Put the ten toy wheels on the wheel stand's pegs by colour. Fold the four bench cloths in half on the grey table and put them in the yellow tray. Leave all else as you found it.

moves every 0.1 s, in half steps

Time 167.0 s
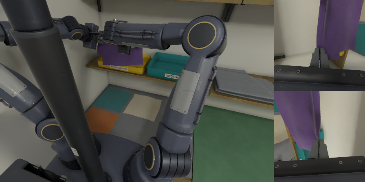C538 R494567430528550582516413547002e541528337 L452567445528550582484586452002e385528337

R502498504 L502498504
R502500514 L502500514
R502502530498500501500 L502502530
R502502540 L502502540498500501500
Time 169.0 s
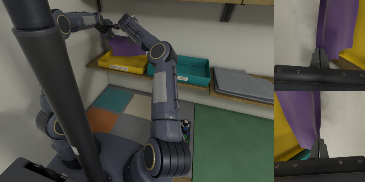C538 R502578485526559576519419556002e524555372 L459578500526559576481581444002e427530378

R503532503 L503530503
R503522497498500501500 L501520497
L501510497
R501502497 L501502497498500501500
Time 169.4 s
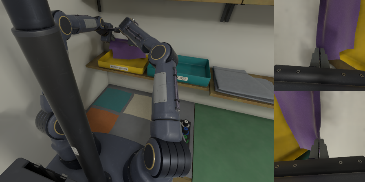C538 R502582486526560576519420557002e524557373 L459582500526560576481580444002e427531380

hold
hold
hold
hold
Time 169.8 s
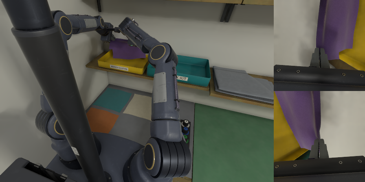C538 R502582486526560576519420557002e524557373 L459582500526560575480580443002e428531380

hold
hold
R503498501502500499500 L503496501502500499500
R504498505504500498500 L503496507506500498500
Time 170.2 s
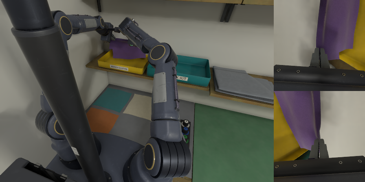C538 R502582486526560576519420556002e524557373 L460581501526560576481580444002e428532380

R505498513507500497500 L505498513508500499500
R508498518509500496500 L506500519510498498500
R510498524512500497500 L508498525514498496500
R512496528516500496500 L510496528513500495500
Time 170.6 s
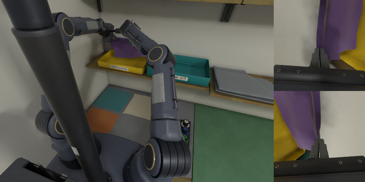C538 R503582491527553580517415550002e523559374 L461582506527553581483585450002e428533383

R511500530516500496500 L510498528515500494500
R508504525514500496500 L507504527514500496500
R507514512507500497500e502520510 L505516513
R504526498500500500500 L504524498500500500500
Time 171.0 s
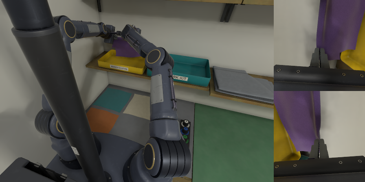C538 R505584496529547584515412544002e522563376 L462584511528547584485588456002e427537387

R500530489494500502500 L500530489494500502500
R498528484494500502500 L496528486494500502500
R495526478491500504500 L493526479493500503500
R495524474488500503500 L493522473489500505500e510494494
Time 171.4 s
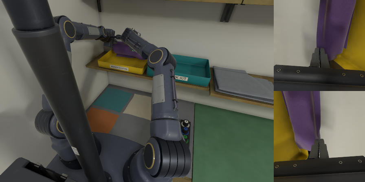C538 R504591493527552581517415549002e524563376 L461591508527552581483586451002e427537387

R494520470486500504500 L492520471486500504500e514492492
R491522469487500505500 L494522470486500504500e508494494
R491520469489500505500 L492520471489500505500
R491522469488500503500 L490520472489500505500
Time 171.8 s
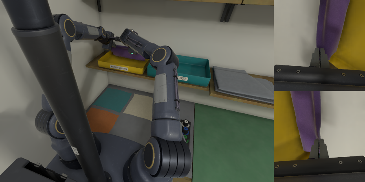C538 R502595487526560576519420557002e526561375 L459595502526560576481580444002e428535385

R494520470488500503500 L492520471489500505500
R494522470487500505500 L491520469487500505500
R492520471487500505500 L491520469487500505500
R491518469489500505500 L491518469489500505500
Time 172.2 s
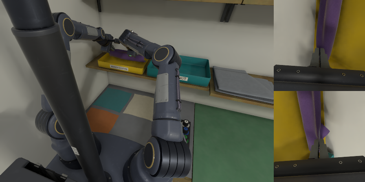C538 R500600482524567570521426564002e528560374 L457600496524567570478574436002e428533383

R491516469489500505500 L492518471489500505500
R493518468488500503500e509504501 L491518469488500503500
R491520467486500504500e509506501 L491518469488500503500
R491518469489500505500e508504503 L491516469489500505500
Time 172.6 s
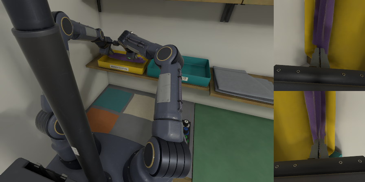C538 R498604475522574564523433570002e530559374 L455604490522573564476568431002e428532381

R491516469489500505500 L491518469489500505500
R492518466489500505500 L491518469489498505500
R491518467488500503500 L491516467489500505500
R491516469488500503500 L491516467489500505500
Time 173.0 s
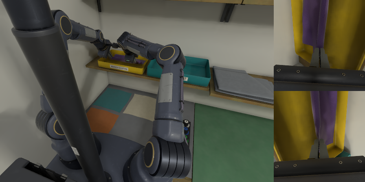C538 R496609469520579558525439575002e532559373 L453608484520579558474561425002e428531379

R491516467489500505500 L489516470489500505500
R493516468489500505500 L491518469488500503500
R492514471489500505500 L494514470488500503500
R494512474490500502500 L494512474491500504500
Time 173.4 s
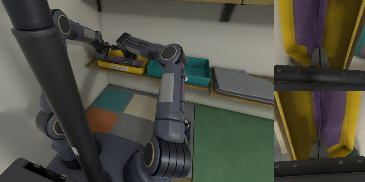C538 R494612463517584551527446580002e533558373 L451612478518584551473554420002e427530377

R496508480493500503500 L497508482494500502500
R496506486 L496504486496500502500
R499504492498502501500
R500500496
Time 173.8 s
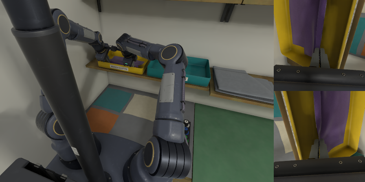C538 R493613461517586549528448581002e534558373 L450613476517585549472552419002e427530377

hold
hold
R502502495 L500502496498500501500
R501506493500498500500 L500504494
R500506494 L499504492
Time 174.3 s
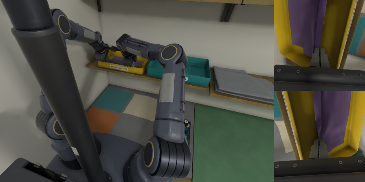C538 R493614461517586549527448581002e534558372 L450614476517586549472551419002e427530377

R499504492500500500510 L498504490500500500507
R500500494500500500507 L500500494
R502496499498500501514 L502496499501500502514
R503494501 L503494503
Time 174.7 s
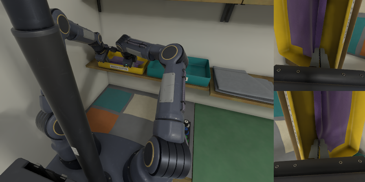C538 R493614461517586549527448581010e534558372 L450614475516586549472551419006e427529377

R501494502500500500511 L503494501500500500516
R501494497 L501494497
R500494496 L500494494
R500494489 L498494490
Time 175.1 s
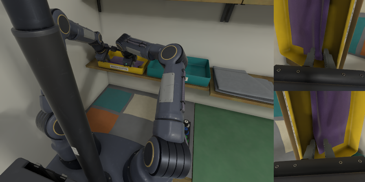C538 R493614461517586549527449581021e534558372 L450614475517586549472551419022e427529377

R496496486 L496494486
R498494484 L498494486
R498494486 L498494486
R500492489 L498492490
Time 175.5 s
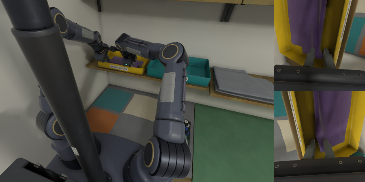C538 R492613459517586549527448581021e534556371 L449613473517586549472551419022e426528375

R499494492 L499492492
R498494494 L500494494
hold
R500498496
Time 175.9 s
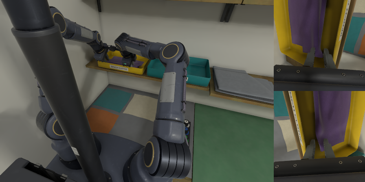C538 R492612458517586549527449581021e534555371 L449612472516586549472551419022e426528374

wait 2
R502496499 L502496499
R503492501 L503492501
R503488503 L503486507
R504484505501500502500 L505480511498500501478
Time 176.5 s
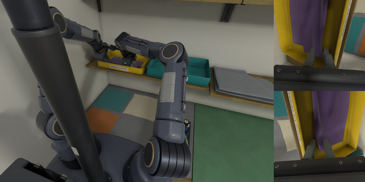C538 R492611458517586549527449581021e534555371 L449611473516586549472551419022e426528374

R505480507 L506478515
R506478508 L506480519
R505478507 L506486524498500501500e520514522
R506478504502500499500 L505494526
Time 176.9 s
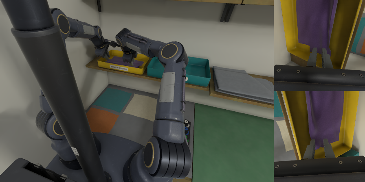C538 R493607461516586549527449581021e533555371 L450607478516587547472550418006e428530377

R507474501506502498500e502498499 L507498527498498501500
R506472500509500496500 L505502528498498501500
R508474499510500498500 L505504528498500501500
R510474498510500498500 L505506528
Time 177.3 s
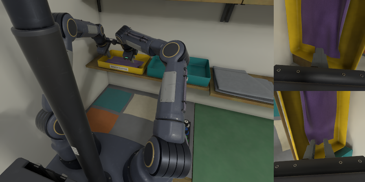C538 R494602461518583553527444578021e534554370 L451608485515588545472548417000e431534383

R509472496509500496500 L505508526498500501500
R507474497509500496500 L505512522
R507476497510500498500 L504516514
R507480495507500497500 L502518506
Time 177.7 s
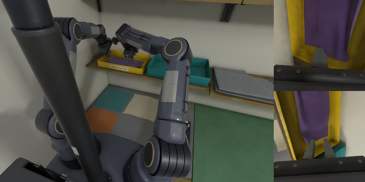C538 R496596461519579559525438574021e536550367 L452611490515588544472547416000e433538388

R507484495506500498500 L503514501
R503490497 L502508499
L501504497
hold
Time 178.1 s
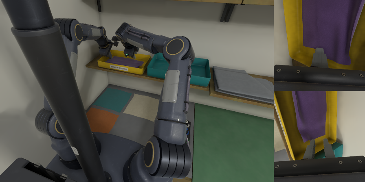C538 R496594461520577561525436573021e536549366 L452613490515588545472547416000e433539389

hold
hold
R501498497
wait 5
L502500499
hold
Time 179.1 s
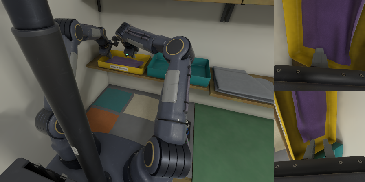C538 R496594461520577561525436573021e536549366 L452614491515588545472547416000e433539389

hold
L501500497
hold
L501500497
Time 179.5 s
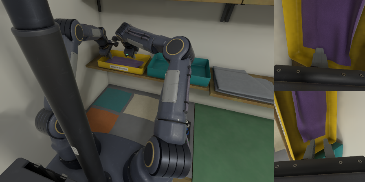C538 R496594461520577561525436573021e536549366 L452614491515588545472547416000e433539390

hold
L502500499
hold
L502500499
L502500499
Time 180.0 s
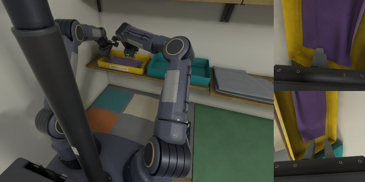C538 R496594461520577561525436573021e536549366 L452615491515588545472547416000e433539390

L503500501
L506500504
L509500505
L509500505
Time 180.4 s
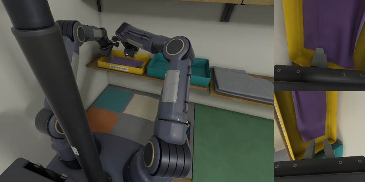C538 R496594461520577561525436573021e536549366 L454615493515588545472547416000e434541391

L507498506
L507500506
L507500506
L507500506
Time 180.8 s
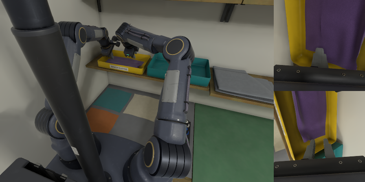C538 R496594461520577561525436573021e536549366 L455615494515588545472547416000e435542393

L509500507
L509500505
L507500506
L506498504
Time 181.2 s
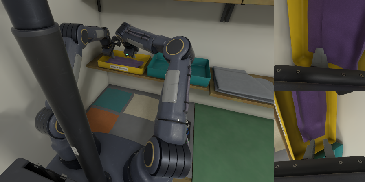C538 R496594461520577561525436573021e536549366 L456615496515588545472547416000e436544394

hold
hold
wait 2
L502498499
hold
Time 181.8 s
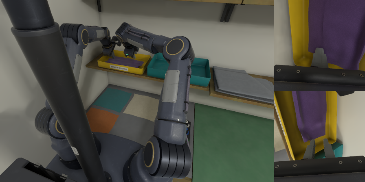C538 R496594461520577561525436573021e536549366 L457615497515588545472547416000e437544394

hold
L501500497
L502500499
L503502503
L506502504
L506500504
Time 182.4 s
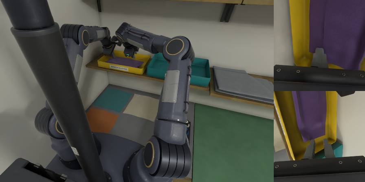C538 R496594461520577561525436573021e536549366 L457615497515588545472547416000e437545395

L507498506
L507498506
L507498506
L506498504
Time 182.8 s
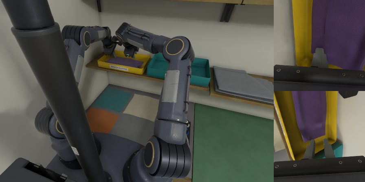C538 R496594461520577560525436573021e536549366 L458615499515588545472547416000e438547397

L506496504
L509496505
L507498506
L507498506
